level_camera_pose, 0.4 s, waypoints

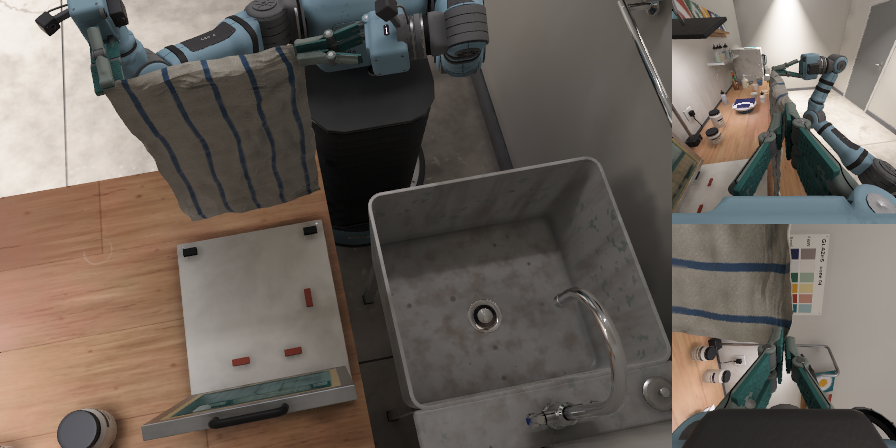R -349 751 512, 29 4 -96, 1 -100 -4, 1. L -49 744 549, -98 19 -4, -4 1 100, 1. Camera 1276, -1 94 35, 100 1 0
R413688378529504404501400496001 L488686387402519496496501600001

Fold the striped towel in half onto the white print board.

R411691396523499403500400501000 L485689405404525514515504599000
